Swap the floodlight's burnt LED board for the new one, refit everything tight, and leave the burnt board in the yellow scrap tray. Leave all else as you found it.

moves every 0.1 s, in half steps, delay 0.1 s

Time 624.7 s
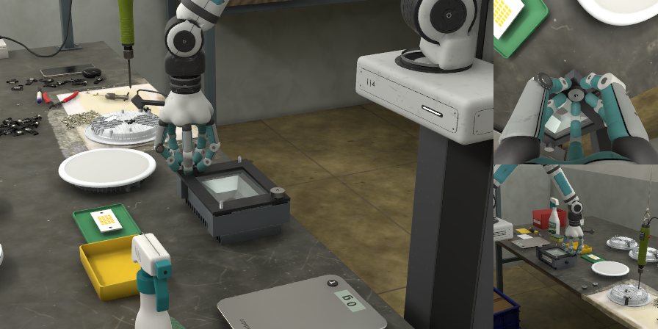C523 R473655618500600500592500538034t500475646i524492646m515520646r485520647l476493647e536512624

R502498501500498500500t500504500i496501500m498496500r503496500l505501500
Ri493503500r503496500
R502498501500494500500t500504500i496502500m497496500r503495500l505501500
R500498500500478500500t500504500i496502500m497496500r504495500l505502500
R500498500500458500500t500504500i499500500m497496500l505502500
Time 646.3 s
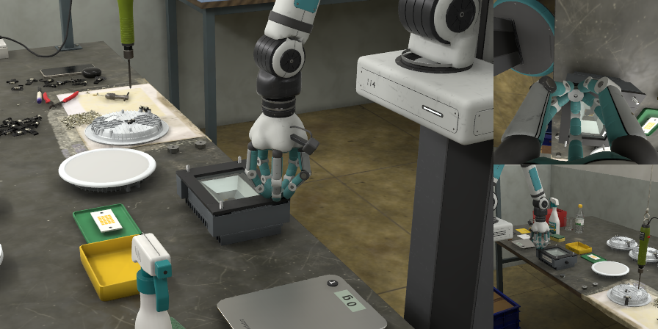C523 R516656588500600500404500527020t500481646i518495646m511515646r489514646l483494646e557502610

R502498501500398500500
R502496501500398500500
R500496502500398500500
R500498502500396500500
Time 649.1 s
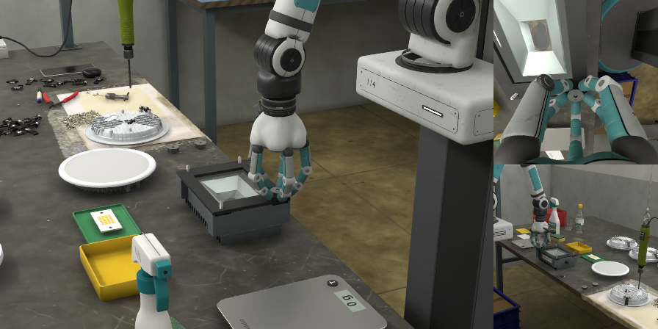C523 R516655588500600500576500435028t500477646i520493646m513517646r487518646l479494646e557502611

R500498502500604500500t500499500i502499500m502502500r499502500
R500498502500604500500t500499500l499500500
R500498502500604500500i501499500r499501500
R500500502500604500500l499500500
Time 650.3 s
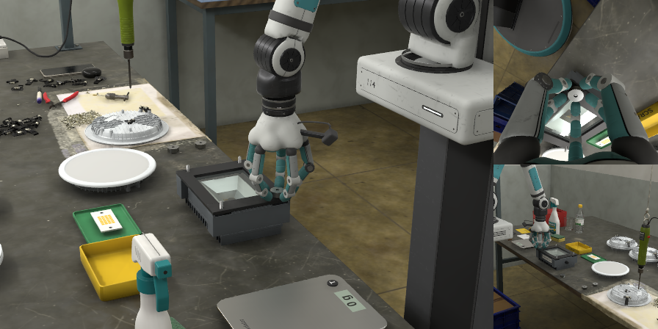C523 R516655588500600500400500494034t500475646i523492646m515520646r485520646l476493646e557502611

R500500502500604500500
R500500502500604500500
R500498502500604500500
R500498502500604500500
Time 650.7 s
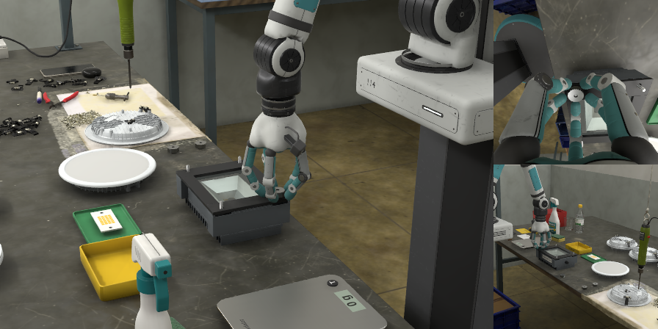C523 R516655588500600500419500559034t500475646i524492646m515520646r485520646l476493646e557502611

R500498502500604500500
R500498502500604500500
R500498502500604500500
R501498504500604500500
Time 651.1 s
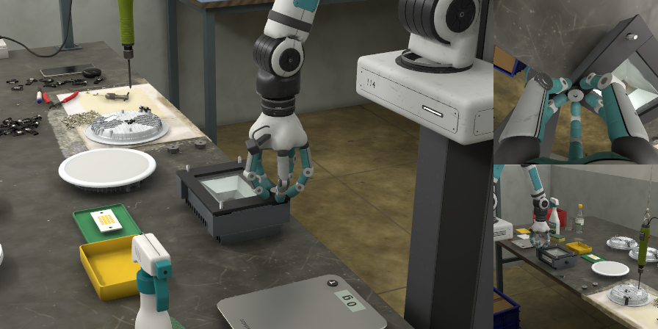C523 R516655588501600500495500600034t500475646i524492646m515520646r485520646l476493646e557502611

R501500504500604502500
R502500501500604502500
R502498501500572500500
R500498502500530500500
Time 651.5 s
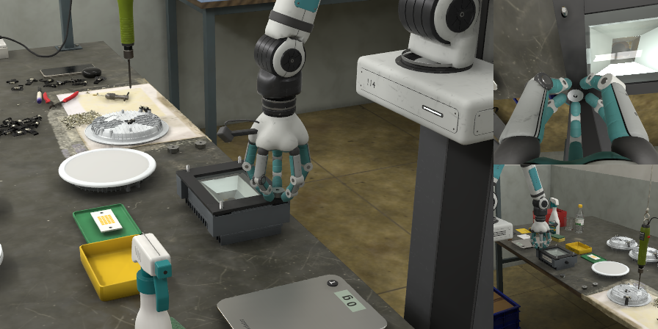C523 R516655588500600500560500580034t500475646i524492646m515520646r485520646l476493646e557502611

R500498502
hold
hold
Rt500503500i497501500m498497500r502497500l504501500
Rt500504500i494502500m497496500r503497500
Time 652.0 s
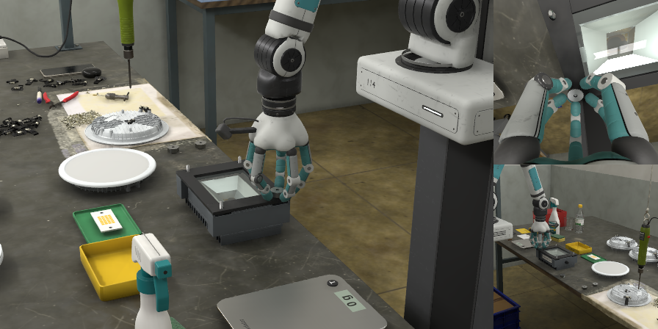C523 R516655588500600500570500572034t500475646i524492646m515520646r485520646l476493646e557502611

R500498502498498500500i492503500r503497500l504501500
R500498502498496500500t500504500i496501500m497496500r503496500l505501500
R500498502500484500500t500504500i496502500m497496500l504501500
R500500502500466500500t500504500i501500500r502496500l501500500
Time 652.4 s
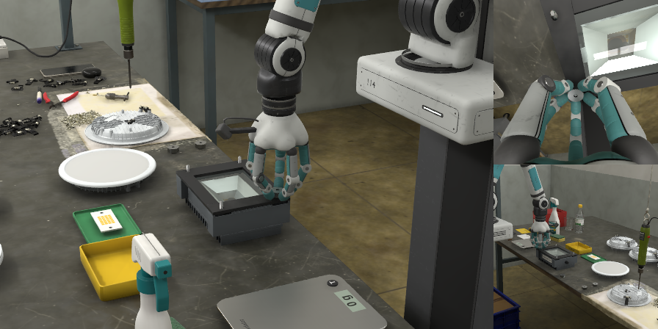C523 R516655588500600499568501574024t500480646i518494647m512516647r488516647l481494647e557502611

R500500502500440500500t500501499i495501498m498496498r503497498l504502498
R503500503500414500500t500505497i490502495m495492495r506493495l509504495
R502500501500400500500t500508495i485504492m492488492r509489492l514506492
R500498502500398500500i486504492
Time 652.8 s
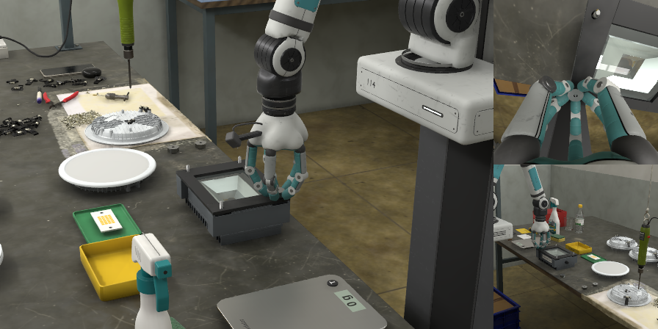C523 R516655588500600500531500595022t500481646i518494647m511515647r489515647l482494647e557502611

R500498502500398500500m493489493l513504493
R500498502500398500500i487504493r508491493
R500498502500396500500
R500498502500396500500
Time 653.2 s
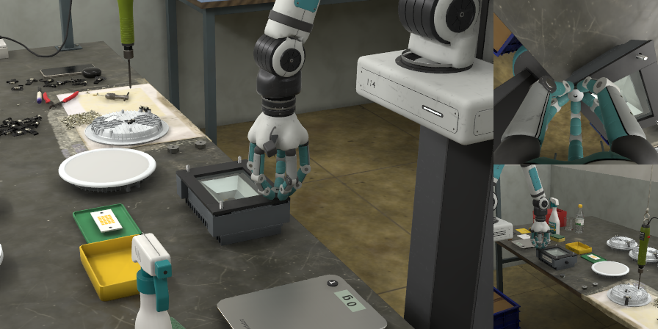C523 R516655588500600500456500590020t500481646i517494646m510515646r489514646l482494646e557502611

R502498501500398500500
R502498501498398500500
R501498504498398500500
R501498504500396500500
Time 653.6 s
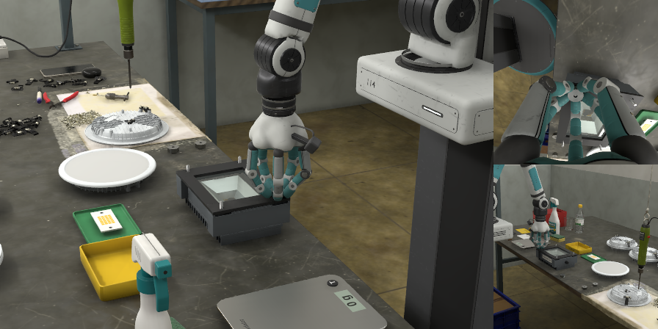C523 R516655588500600499403500524021t500482646i517494646m510515646r489515646l482494646e557502611

R500498502500396500500
R500498502500398500500
R501498504500398500500
R500498502500396502500
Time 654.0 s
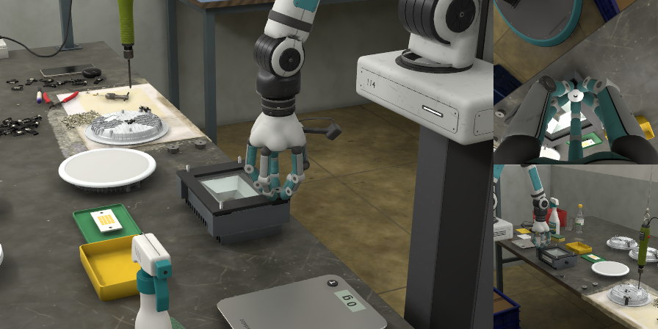C523 R516655588500600500414500448021t500482646i517494646m510515646r489515646l482494646e557502611

R500498502500396502500
R501498504500398500500
R501498504500398500500
R500498502500398500500
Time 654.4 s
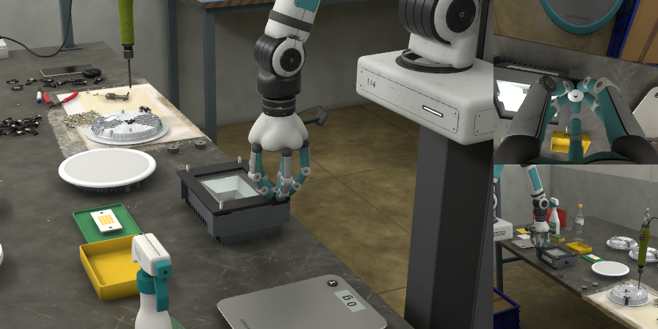C523 R516655588500600500476500403021t500482646i517494646m511515646r490515646l482494646e557502611

R500498502500398500500
R501498504500396500500
R500498502498396500500i487505493m494488493r507491495l513503493
R500498502498398500500
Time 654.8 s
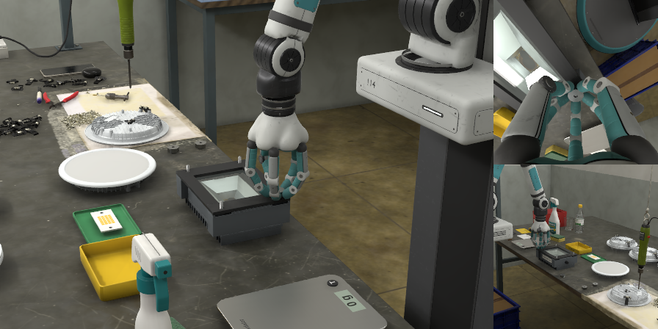C523 R516655588500600500551500414021t500482646i517494646m510515646r489515646l482494646e557502611

R501498504500398502500
R500498502500396502500
R500498502500396500500
R500498502500418500500
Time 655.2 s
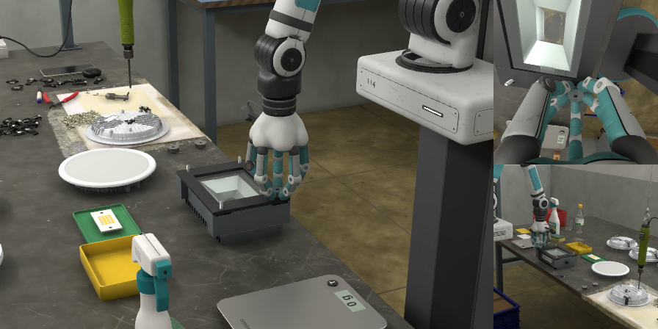C523 R516655588500600500597500475021t500482646i517494646m511515646r489514646l482494646e557502611

R500498502500458500500
Rt500506497i489503494m495490494r507493495l511503494
Rt500505497i491503495m496492495r505495496l509502495
hold
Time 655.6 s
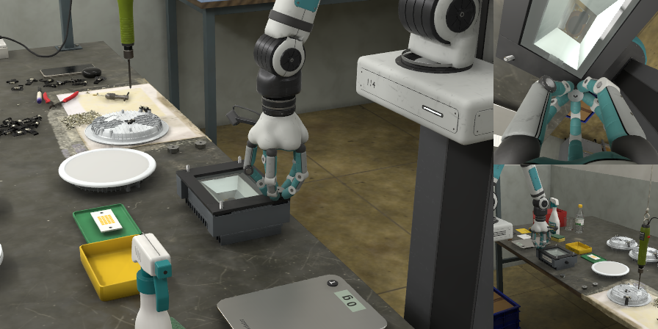C523 R516655588500600500600500503021t500482646i517494646m511515646r489515646l482494646e557502611

Rt500503499i495502498m497495498r503497498l505501498
Rt500501500i499500500m500499500r500499500l501500500
R500498502498508500500t500499500i501500500m500501500r500500501l499500500
R500498502498518500500r500501500
R500498502500540500500t500499499m500500499r500500499
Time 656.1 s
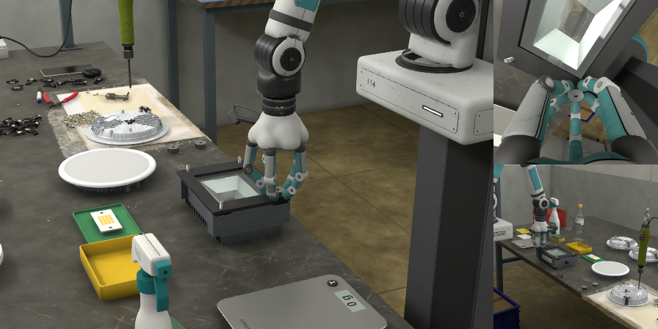C523 R516655588500600499600500499024t500480646i519494647m512516647r488516647l481494647e557502611

R500500502500572500500t500499500i501500500m501501500r499501500l499499500
R500500502500594500500t500496500i504499499m502503500r497503499l496498500
R501498504500602500500m502503500l497499500
R502498501500604500500t500498500l497499500
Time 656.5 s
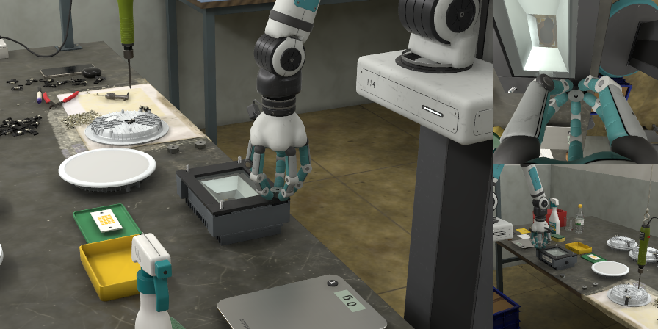C523 R516655588500600500583500445028t500478646i521493646m513518647r487518646l479493646e557502611

R502498501500604498500t500499501i502499501m501502500r499502501
R500498502500604498500t500499501r499501501
R500498502500604500500i501500501l499500500
R500500502500604500500t500499500
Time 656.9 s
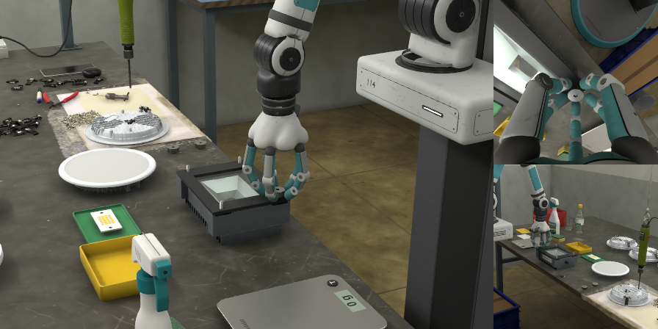C523 R516655588500600500519500402033t500476646i523492647m514520646r485520647l477492646e557502611

R500500502500604500500
R500498502500604500500
R500498502500604500500
R501498504500606500500
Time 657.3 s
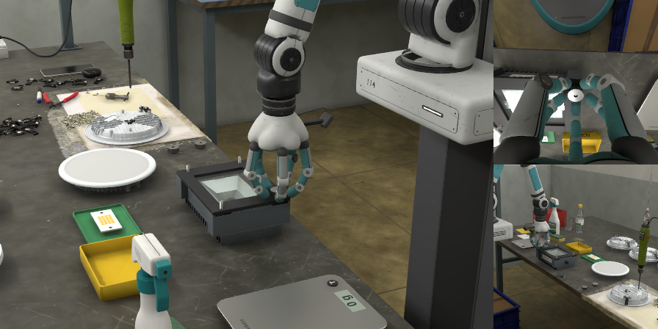C523 R516655588500600500452500412034t500475646i524492647m514520647r485520647l476492646e557502611

R500498502500606500500
R500498502500604500500
R500500502498604500500
R500500502498604500500
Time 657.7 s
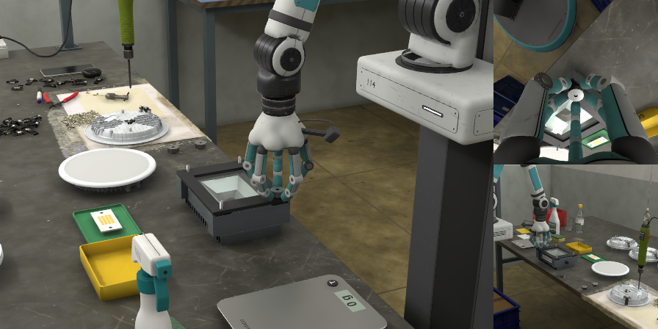C523 R516655588500600500402500482034t500475646i524492647m514520647r485520647l476492646e557502611

R502498501500604500500
R502498501500604500500
R500498502500604500500
R501498504500604500500
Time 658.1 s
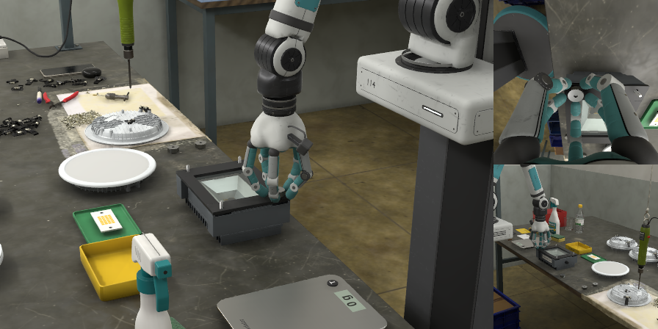C523 R516655588500600500418500558034t500475646i524492647m514520647r485520647l476492646e557502611

R501498504500604500500
R500498502498604500500
R500498502498604500500
R500498502500604500500
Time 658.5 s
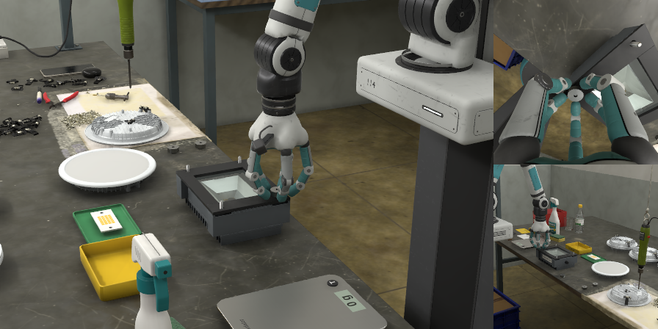C523 R516655588500600500474500597034t500475646i524492647m514520647r485520647l476492646e557502611

R500500502500604500500
R502500501500604500500
R502498501500594500500
R500498502500556500500
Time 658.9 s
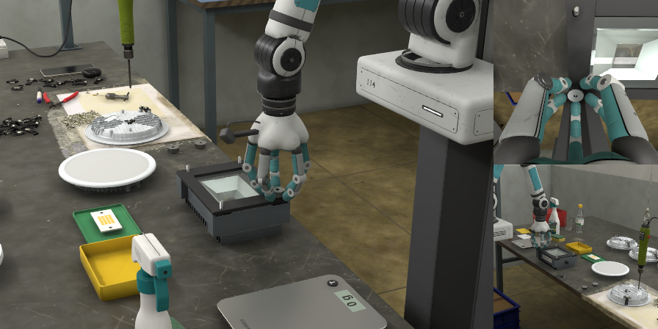C523 R516655588500600500558500582034t500475646i524492647m514520647r485520647l476492646e557502611

hold
hold
Ri499500500
Rt500503500i496501500m498497500r502497500l503501500
Rt500505500i495502500m497496500r503496500l504502500
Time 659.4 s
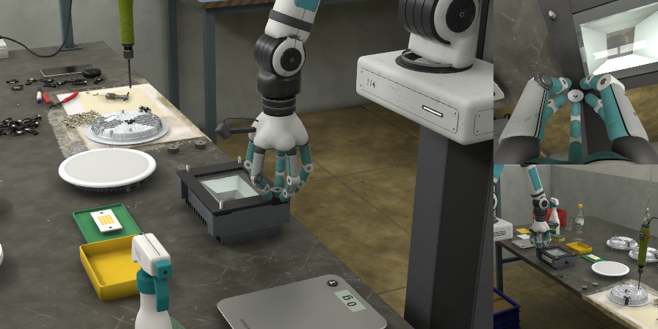C523 R516655588500600500570500572034t500475646i523492647m514520647r485520647l476492646e557502611

R500498502500498500500i495502500m497496500r503496500l504502500
R500498502500494500500t500505500i494502500m497496500r503496500l505502500
R502498501500478500500t500505500m497496500r503496500l505501500
R502498501498458500500t500501499i496501498m498498498r502497498l503501498
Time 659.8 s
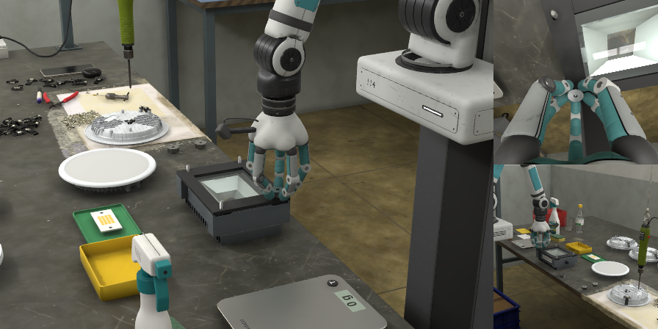C523 R516655588500600500567500574024t500480647i518494648m511516647r488516647l481494647e557502611

R500500502498432500500t500504497i491502494m496493495r505493495l507503495
R501500504500410500500t500508495i486504491m493489492r508490492l511505493
R500498502500400500500i485503491m493489493l512505493
R502496501500396500500i486503493m494490494
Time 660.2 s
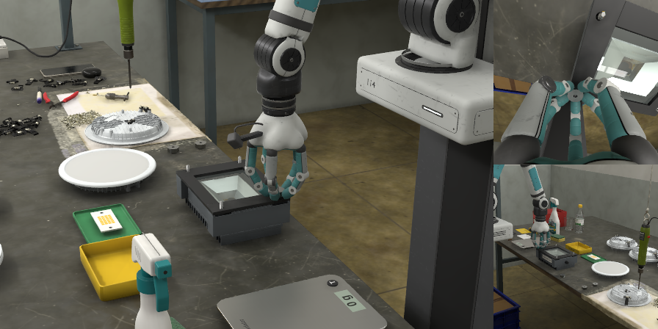C523 R516655588500600500526500596021t500481646i518495646m510515646r489515646l482494646e557502611

R500496502500396500500l511505494
R500496502500398500500
R502496501500398500500
R502496501500396500500
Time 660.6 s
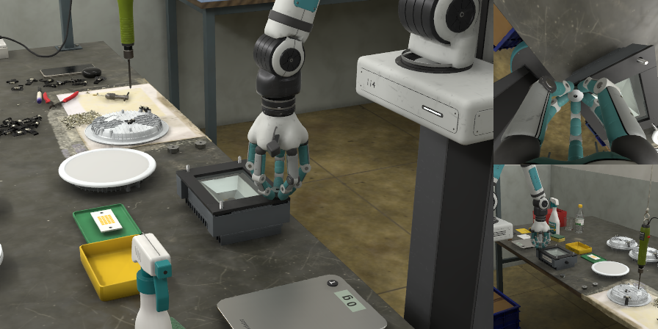C523 R516655588500600500443500582021t500482646i518495646m510515646r489515646l482494646e557502611

R501496504500396500500
R501498504498398500500
R500496502498398500500
R500496502500398500500
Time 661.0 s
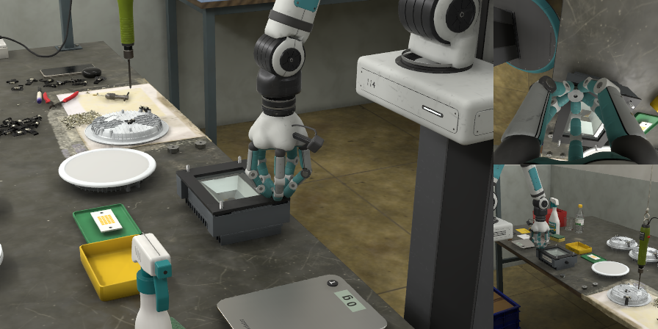C523 R516655588500600500404500527021t500482646i518495647m510515646r489515646l483494646e557502611

R500498502500398500500t500508496i486502492
R500496502500396500500
R501496504500396502500
R501496504500398502500
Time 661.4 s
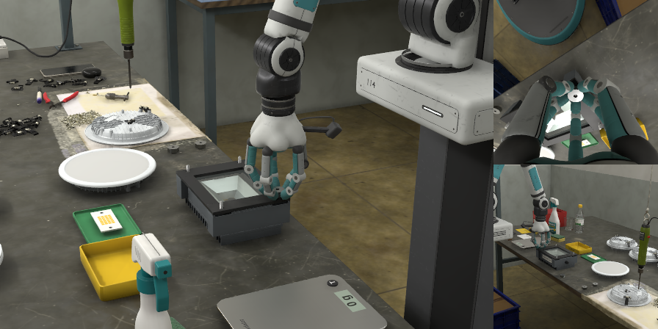C523 R516655588500600500418500443021t500482646i518495646m511515646r489515646l483494646e557502611

R500496502500398500500
R500496502500398500500
R501496504500398500500
R501496504500396500500
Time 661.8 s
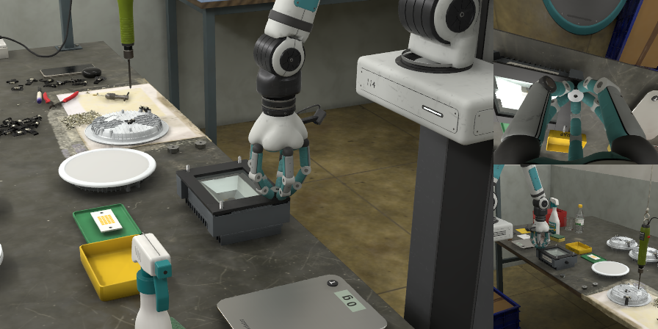C523 R516655588500600500481500402021t500482646i518495646m511515646r489515646l483494646e557502611

R500496502500396500500
R500496502498398500500
R500496502498398500500m494490494l510506494
R500496502500396502500
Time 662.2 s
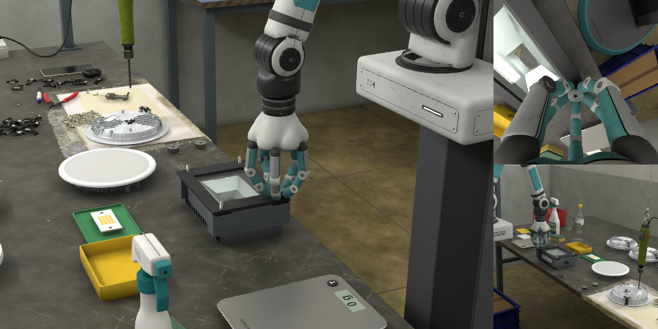C523 R516655588500600500556499417021t500482646i517495646m511515646r489515646l483494646e557502611

R500496502500396502500
R500496502500398500500
R500496502500400500500
R500496502498428500500
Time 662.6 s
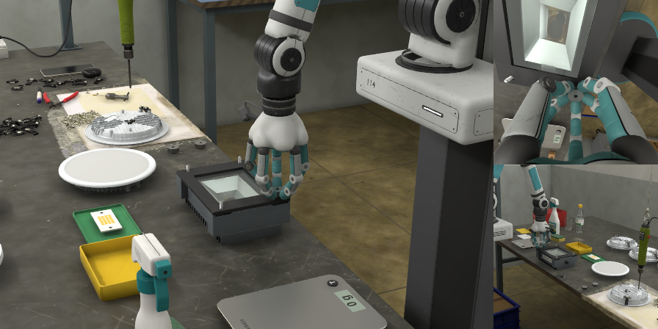C523 R516655588500600500598500480021t500482646i517495646m511515646r489515646l482495646e557502611

R500496502498470500500
R500496502500494500500
hold
Rt500507496i487501493m494491495r505491495l510504495
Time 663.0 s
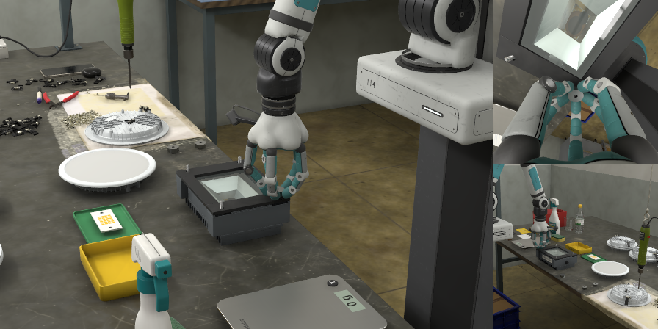C523 R516655588500600500600500503021t500482646i517495646m511514646r489515646l482495646e557502611

Rt500503498i494501497m497496498r502496498l504502498
R500496502500502500500t500499500i500501500m500500499r500501500l499500500
R500498502500510500500i501500500m500501500
R500498502500522500500t500499500r500501500
R502498501500550500500t500499500i501499500m500500499l499500500
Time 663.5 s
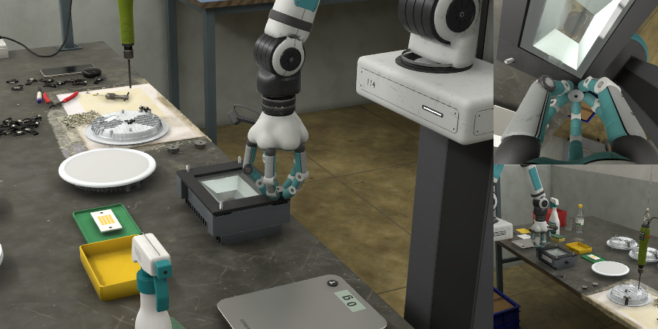C523 R516655588500600500600500497024t500480646i519494647m512516646r489517646l481495646e557502611

R502498501500580500500t500498500i502499500m501501500r499501500l498499500
R501498504500598500500t500497500i503499500m502503500r498502500l497499500
R501498504500604500500m502503500
R500498502500604500500t500498500i503499500r498502500l498499500
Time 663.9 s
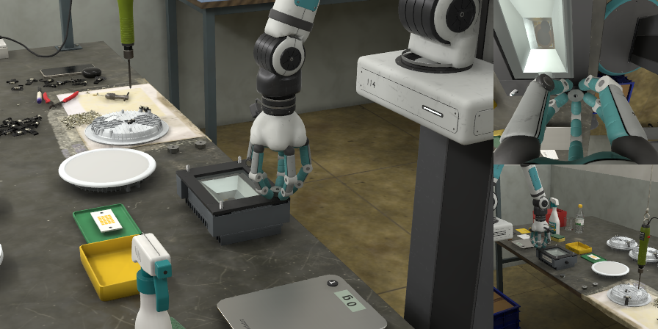C523 R516655588500600500580500440028t500478646i521493647m513518646r488518646l479494646e557502611

R500498502500604500500t500498500m501502500l498499500
R500500502500604500500m501501501r498501500
R500500502500604500500t500499501l499499501
R500498502498604500500
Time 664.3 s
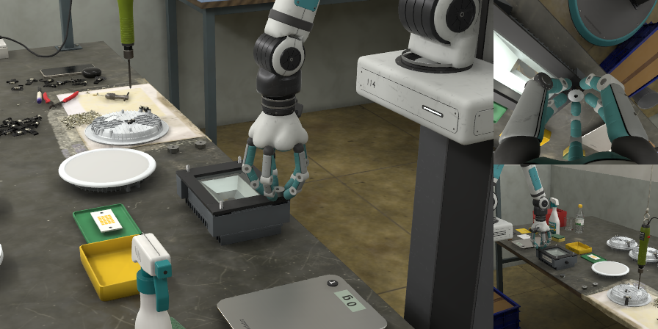C523 R516655588500600500514500401033t500475646i523493647m515520646r486520646l477493646e557502611

R502498501498604500500
R502498501500604500500
R500498502500604500500
R500498502500604500500
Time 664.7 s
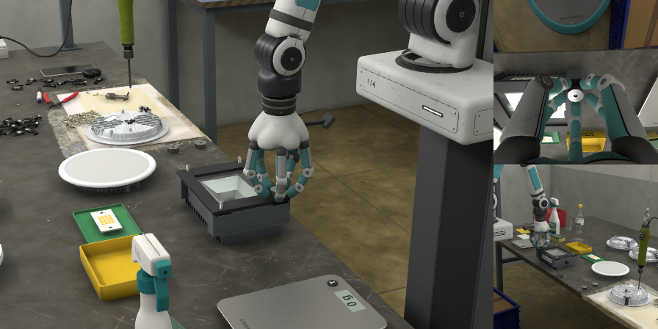C523 R516655588500600500439500421034t500475647i524492647m515520647r485520646l476492647e557502611

R501498504500604498500
R501500504500604498500
R500500502500604500500
R500498502500604500500
